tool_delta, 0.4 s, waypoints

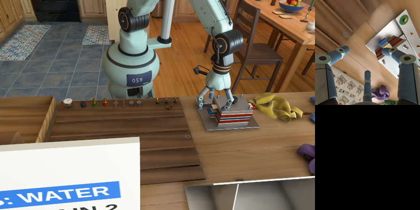R 243 531 675, 1 100 1, 91 -1 41, 84, tips 0 -56 147, 40 24 146, -40 24 146. Base. Camera 681, 3 63 77, 100 -5 0

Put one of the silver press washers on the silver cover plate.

R493442539501500533465t500517495i483489487m517490487 B500500500
